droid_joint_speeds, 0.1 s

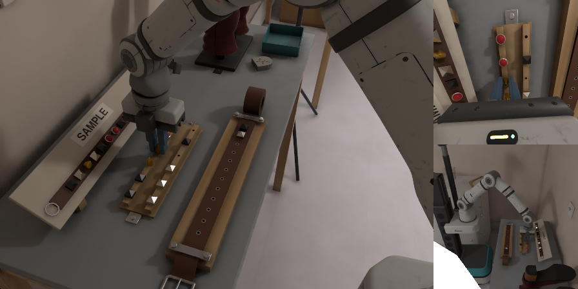R joints 28 42 92 0 46 67, 580 -282 31, 1 -1 -100, -100 10 -1, 12. Torso joints 403. Camera 329 241 586, 17 -70 -70, -97 -24 1

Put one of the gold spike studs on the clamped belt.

[0.00, -0.06, -0.01, 0.00, 0.07, 0.00, 1.00, 0.000]
